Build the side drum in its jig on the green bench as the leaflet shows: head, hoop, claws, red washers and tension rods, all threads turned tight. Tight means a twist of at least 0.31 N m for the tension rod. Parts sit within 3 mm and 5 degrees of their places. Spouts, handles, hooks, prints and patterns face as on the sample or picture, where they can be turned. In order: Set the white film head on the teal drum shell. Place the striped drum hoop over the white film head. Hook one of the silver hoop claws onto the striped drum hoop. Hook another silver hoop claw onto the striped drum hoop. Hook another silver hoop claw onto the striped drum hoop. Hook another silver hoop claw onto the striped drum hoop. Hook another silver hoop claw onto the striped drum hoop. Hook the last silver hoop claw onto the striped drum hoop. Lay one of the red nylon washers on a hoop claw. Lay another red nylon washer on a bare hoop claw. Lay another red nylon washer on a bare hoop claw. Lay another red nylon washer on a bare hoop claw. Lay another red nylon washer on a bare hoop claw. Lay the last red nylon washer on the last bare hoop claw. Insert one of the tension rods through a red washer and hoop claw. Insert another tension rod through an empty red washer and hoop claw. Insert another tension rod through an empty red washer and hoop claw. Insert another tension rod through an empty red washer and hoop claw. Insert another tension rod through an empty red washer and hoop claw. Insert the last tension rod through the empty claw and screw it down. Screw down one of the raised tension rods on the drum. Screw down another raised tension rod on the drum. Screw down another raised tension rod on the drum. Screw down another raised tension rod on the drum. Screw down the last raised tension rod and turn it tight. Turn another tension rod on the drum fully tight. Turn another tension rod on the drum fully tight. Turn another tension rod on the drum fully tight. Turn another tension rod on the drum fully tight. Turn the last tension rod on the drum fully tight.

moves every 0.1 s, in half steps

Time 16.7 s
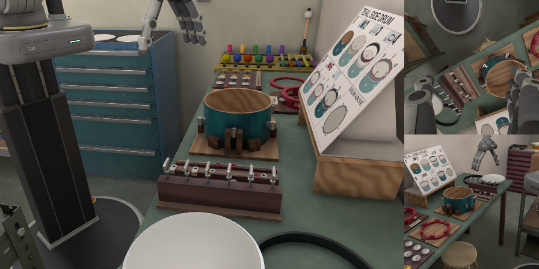C528 R479536451500600500567500575152t500408676i530590678m500590678r470590678e397413466

hold
B505500500
B518500500
B533500500
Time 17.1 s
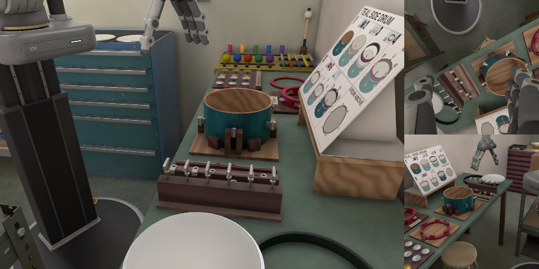C528 R482536449501600500567500575152t500408676i530590678m500590678r470590678e400413464

B545500500
B550500501
B547500501
B538500501
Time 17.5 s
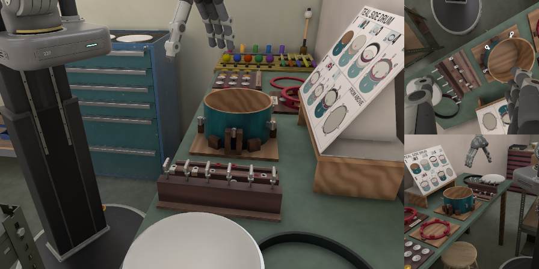C528 R499536434500600500567500575152t500408676i530590678m500590678r470590678e415413450

B524500500
B509500500
hold
hold
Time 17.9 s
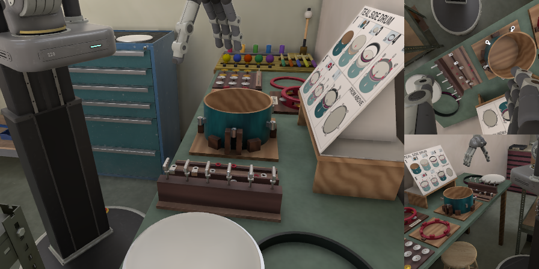C528 R501536432500600500566500575152t500408676i530590678m500590678r470590678e420413446

hold
hold
hold
hold
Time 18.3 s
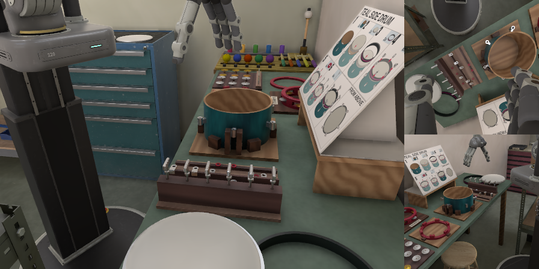C528 R501536432500600500567500575152t500408676i530590678m500590678r470590678e420413446

R497502496499506502500t500505500i500494500m500494500r500494500
R495506491498516504500t500512500i500488500m500488500r500488500
R492512485496530505500i500489500m500489500r500489500
R488516479495542506500t500510499i500490499m500490499r500490499
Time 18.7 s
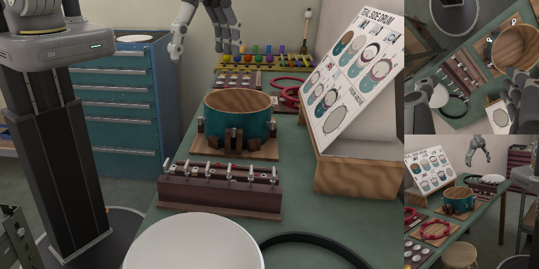C528 R500538430498600498576503565138t500418677i530579679m500579679r470579679e421414446

R485520472494554508500t500508499i500490499m500490499r500490499
R485524468495562511500t500507500i500489500m500489500r500489500
R481526466496566513500t500506500i500488500m500488500r500488500
R482526464497568514500t500507500i500488500m500488500r500488500
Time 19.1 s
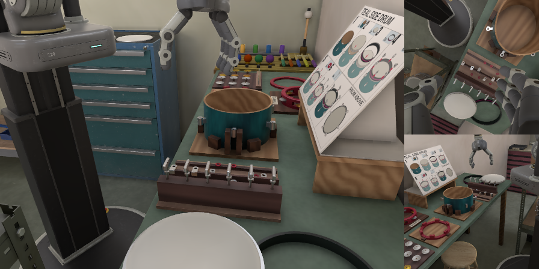C528 R496543422487599498597513518114t500427676i530564678m500564678r470564678e427416444

R482526464498568513500t500508500i500488500m500488500r500488500
R480528463500568513500t500509499i500488500m500488500r500488500
R481526462502568514500t500509499i500488500m500488500r500488500
R481526462505566513500t500510500i500488500m500488500r500488500
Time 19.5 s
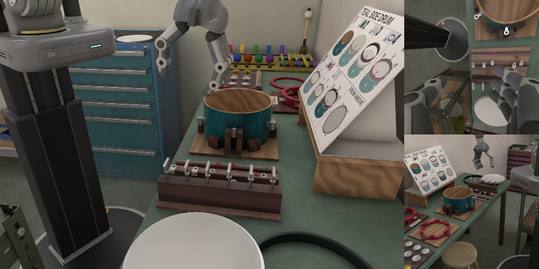C528 R492549414478597509591524466090t500436676i530550678m500550678r470550678e434421438

R478526463505566512500t500510500i500488500m500488500r500488500
R478528463507568512500t500511500i500495500m500495500r500495500
R479528461510570512500t500511500i500495500m500495500r500495500
R478528458512570508500t500511500i500496500m500496500r500496500
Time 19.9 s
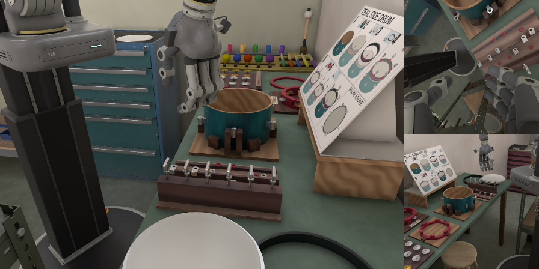C528 R487556406478594527559535427070t500448676i530541678m500541678r470541678e438427430

R476526459511570505500t500512500
R475526461511570505500t500503500
R476528464513570504500t500511498i500493499m500493499r500493499
R476528462515570501500t500501500i500499500m500499500r500499500
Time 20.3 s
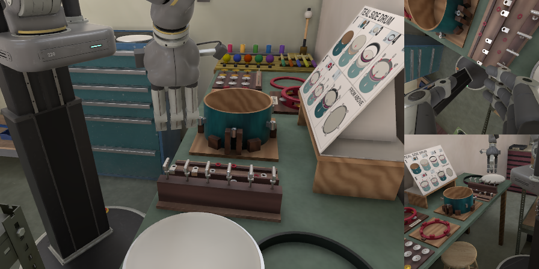C528 R483561398492590542517543411058t500456676i530537678m500537678r470537678e437431420

R474528463513568500500t500511498i500495499m500495499r500495499
R473526464513568497500t500501500i500503500m500503500r500503500
R475526465513570495500
R475528465512570493500t500498501
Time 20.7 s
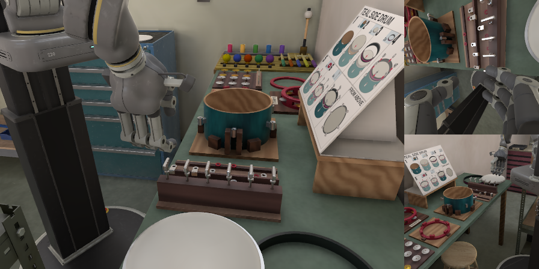C528 R477568389522584549466554423053t500461675i530537678m500537678r470537678e432433411

R473530464511570492500
R472530466511568492500
R475532470509566491500
R477536471508566488500
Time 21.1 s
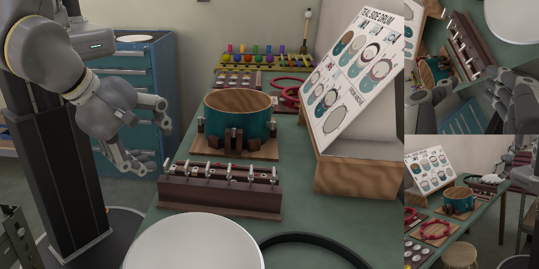C528 R472575382550578537437563454055t500460676i530538678m500538678r470538678e424435404

R478536472506566487500
R477538473503566488500
R479536474502562487500
R480534477500560487500e463520466
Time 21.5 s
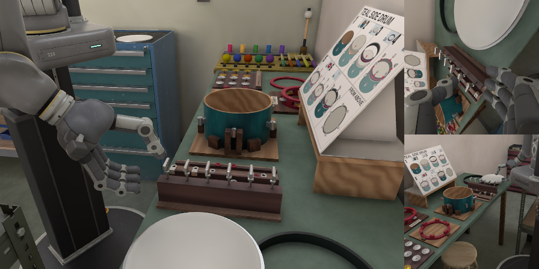C528 R468583374570571510429570491055t500460676i530538678m500538678r470538678e416438396

R482534478499560488500e482526469
R483534480499558488500e520534477
R486534478496558489500e546542483
R487536476494560490500e550552480
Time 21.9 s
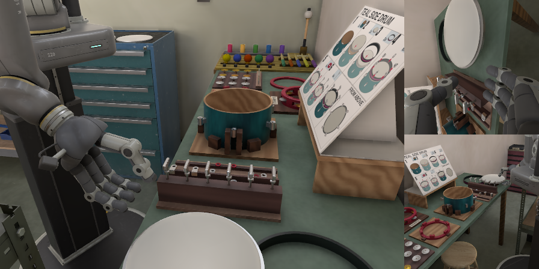C528 R464591368572565476439576522055t500460676i530538678m500538678r470538678e418446390

R485532477492558489500
R487528480493550492500
R493522488494538495500
R497512492495524496500
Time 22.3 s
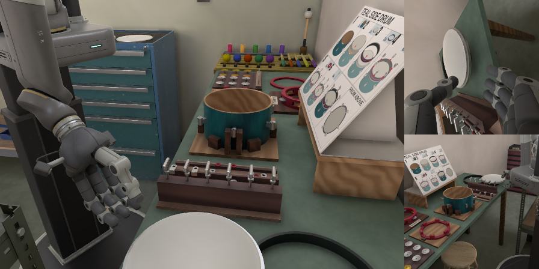C528 R461596364563560451453580537055t500460676i530538678m500538678r470538678e425457386

R499506497496512498500
R500502500498506499500
hold
hold
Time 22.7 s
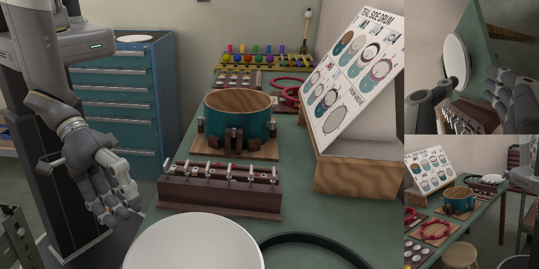C528 R460597363561559447456581538055t500460676i530538678m500538678r470538678e427459386

hold
R504502497t500505500i500492500m500492500r500492500
R509506495497498496500i500490500m500490500r500490500
R513512491495498496500t500505500i500496500m500496500r500496500
R518518486493500492500t500505500i500496500m500496500r500496500
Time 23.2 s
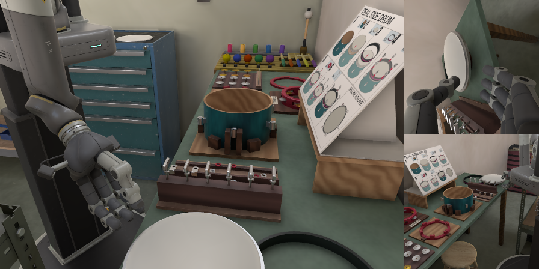C528 R462598362563557447457582536043t500464676i530531678m500531678r470531678e428462384

R524522483492500489500t500505500
R528522478490500488500t500502499i500499500m500499500r500499500
R529518477492500489500t500510497i500495499m500495499r500495499
R529512477493500492500t500503499i500499500m500499500r500499500
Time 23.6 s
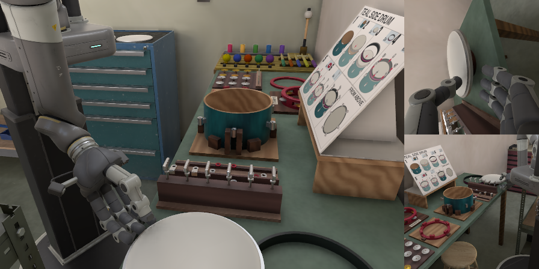C528 R468603357567548443464588531036t500469675i530529677m500529677r470529677e431473381

R529506477493500492500t500509498i500496499m500496499r500496499
R529502477493500492500t500499501i500500501m500500501r500500501
R528498474495500493500t500507498i500496499m500496499r500496499
R527498477495500493500t500499501i500500501m500500501r500500501
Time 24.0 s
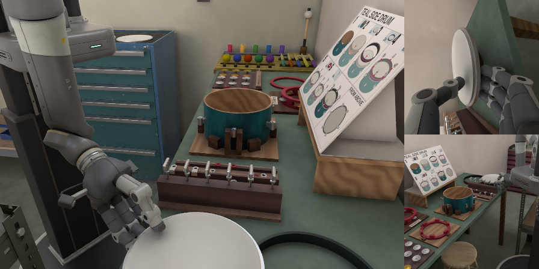C528 R475603352570541441469591526029t500474674i530526677m500526677r470526677e432477380

R521498484495500496500t500508498i500495499m500495499r500495499
R515498487495500496500t500499501i500500501m500500501r500500501
R510498489t500506499i500496499m500496499r500496499
R505498494t500495503i500502501m500502501r500502501
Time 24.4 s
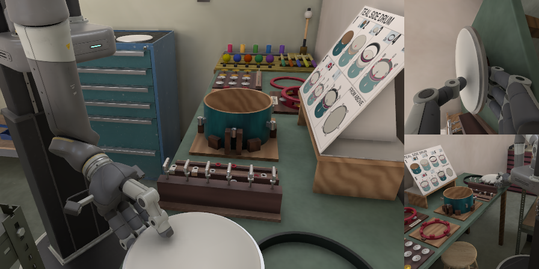C528 R479603348571536440472593523023t500477674i530524677m500524677r470524677e433479379

hold
R500500500498500499500t500494502
Rt500503500i500496500m500496500r500496500
Rt500505500i500495500m500495500r500495500
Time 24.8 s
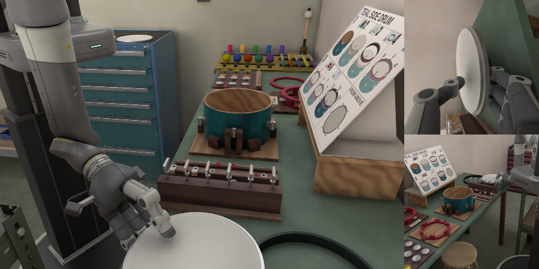C528 R479603348571536440473593523027t500474676i530524678m500524678r470524678e433480379

Ri500495500m500495500r500495500
Rt500505500i500495500m500495500r500495500
Rt500505500i500495500m500495500r500495500
Rt500505500i500495500m500495500r500495500
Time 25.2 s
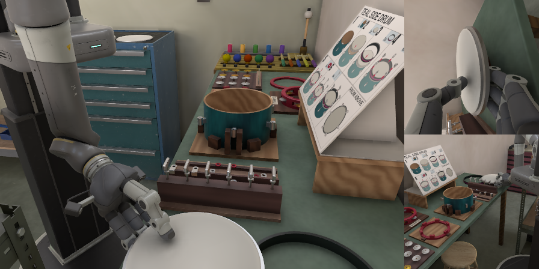C528 R479603348571536440473593523016t500479676i530519678m500519678r470519678e433480379

Rt500505500i500495500m500495500r500495500
Rt500505500i500495500m500495500r500495500
Rt500505500i500495500m500495500r500495500
Rt500499500i500495500m500495500r500495500
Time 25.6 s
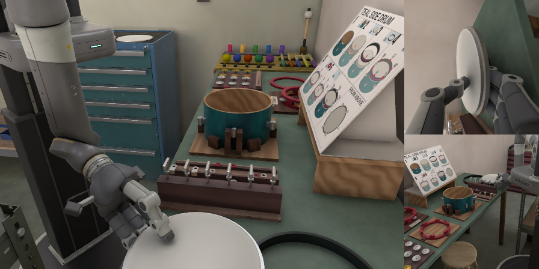C528 R479603348571536440473593523004t500485676i530512678m500512678r470512678e433480379

Ri500495500m500495500r500495500
Rt500504498i500499499m500499499r500499499
Rt500516493i500495497m500495497r500495497
Rt500526488i500491495m500490495r500490495
Rt500528485i500488494m500487494r500488494
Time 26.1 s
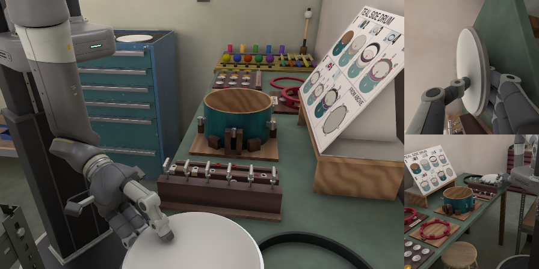C528 R479602348571535440473594523000t500487675i530508677m500508677r470508677e433480379

Rt500526486r500488494
R500502500502500501500
hold
Rr500488495
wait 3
R500500500
R500496500500500500500
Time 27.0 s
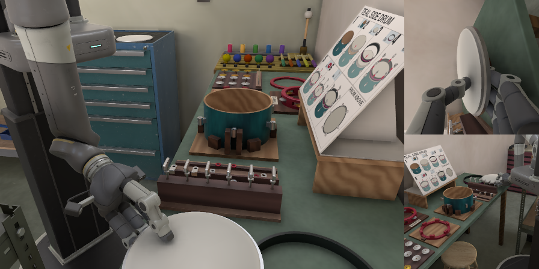C528 R479602348572535440473594522000t500488675i530508677m500508677r470508677e433480379

R500492500498500499500
R500490500499500497500
R500484500497500496500
R500476500494500495500
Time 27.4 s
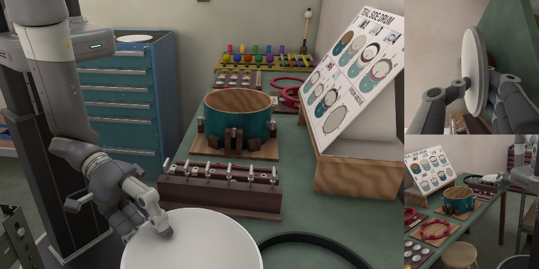C528 R479599348573532439476595520000t500488675i530508676m500508677r470508677e433479379

R502468496495498493500
R506458492495494491500
R509446487493492492500
R512436484493490492500
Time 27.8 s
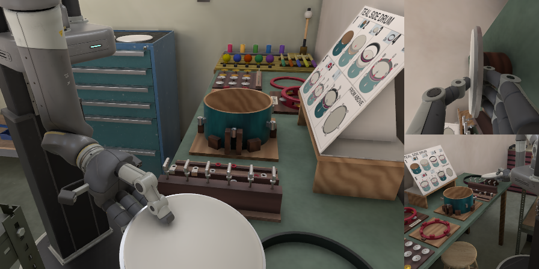C528 R480591346576526440480597516000t500488675i530507676m500507677r470508677e431474380

R517430484495486493500
R518428486496482494500
R518430500496478494500
R521436517496474494500
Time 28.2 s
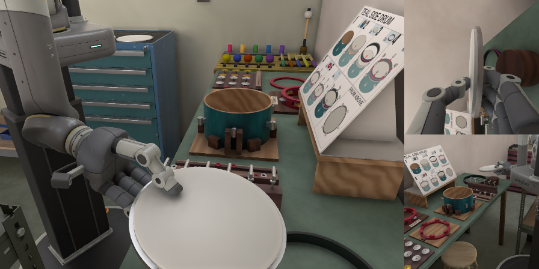C528 R485573345586520453483598510000t500488675i530507676m500507677r470508677e427462384

R521448535497472496500
R522460551499472497500
R522468569499468497500
R523472580500466500500
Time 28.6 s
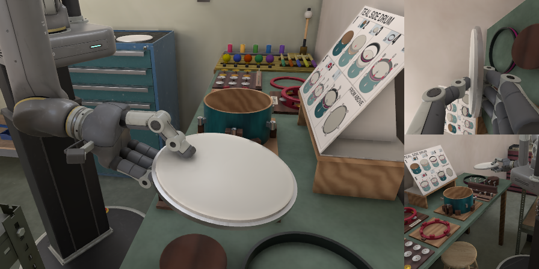C528 R490565356594518470483598506000t500488675i530507676m500507677r470508677e424454387

R523476585500466500500
R524480587500466500500
R522486587500466500500
R523490585500468500500
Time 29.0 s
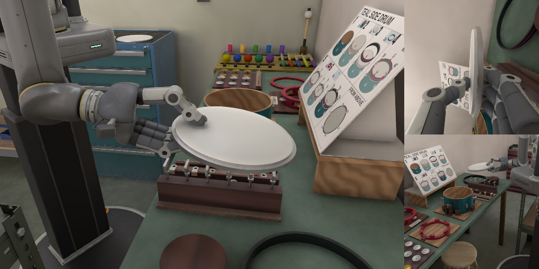C528 R495560378598519497481598500000t500488675i530507676m500507677r470508677e425449391

R524494587500468500500i500490496m500487494
R527496591500468500500
R526498588500470500500
R524500587500472500500
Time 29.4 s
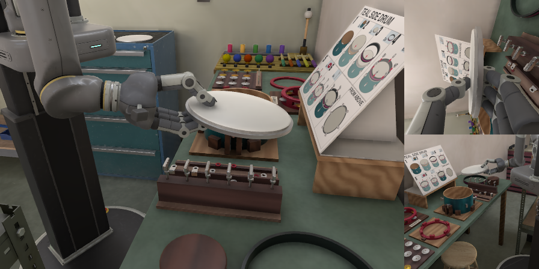C528 R500560396596520517480598496000t500488675i530507676m500507676r470507677e428448394

R524502587500472500500
R525500590500470500500
R525500590499470502500
R524500587499470502500
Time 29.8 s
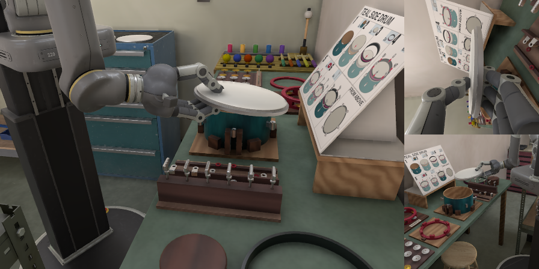C528 R506560419589521541481598491000t500488675i530507676m500507676r470507677e434447398

R526500588500470500500
R526502588500470500500
R526502588499472502500
R524500587499472502500
